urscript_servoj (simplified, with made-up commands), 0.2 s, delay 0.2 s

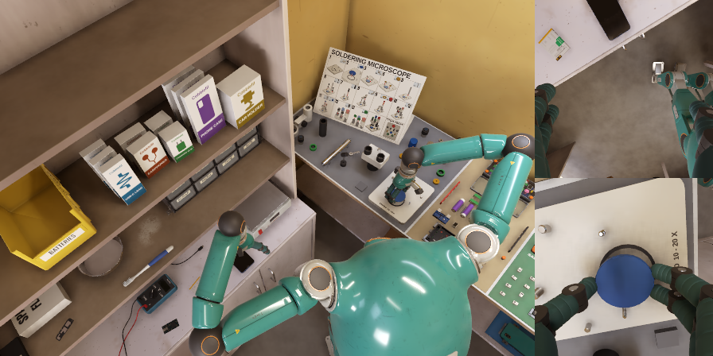R joints 119 74 -102 125 -82 68 139, 402 -191 50, -1 1 -100, -39 92 2, 50, tips 0 -34 145, 12 34 146, -12 33 147. L joints 125 139 -80 138 -63 104 -62, 223 421 205, 0 0 -100, 0 -100 0, 126, tips 0 75 145, 12 -74 147, -12 -74 147. Torso joints 428. Base. Camera -253 332 1350, 55 -3 -84, -19 -98 -9
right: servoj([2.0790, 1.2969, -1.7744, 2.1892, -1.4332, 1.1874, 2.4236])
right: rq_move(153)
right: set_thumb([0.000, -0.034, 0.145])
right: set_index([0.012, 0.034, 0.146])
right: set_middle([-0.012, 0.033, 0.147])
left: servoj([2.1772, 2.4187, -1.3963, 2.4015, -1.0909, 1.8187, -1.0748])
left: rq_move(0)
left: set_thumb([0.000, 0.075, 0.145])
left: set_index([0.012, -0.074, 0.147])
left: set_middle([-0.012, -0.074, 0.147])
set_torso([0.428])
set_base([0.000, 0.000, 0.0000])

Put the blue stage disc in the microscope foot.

right: servoj([2.0727, 1.2867, -1.7752, 2.1936, -1.4441, 1.1811, 2.4393])
right: rq_move(183)
right: set_thumb([0.000, -0.020, 0.142])
right: set_index([0.012, 0.022, 0.145])
right: set_middle([-0.012, 0.022, 0.145])
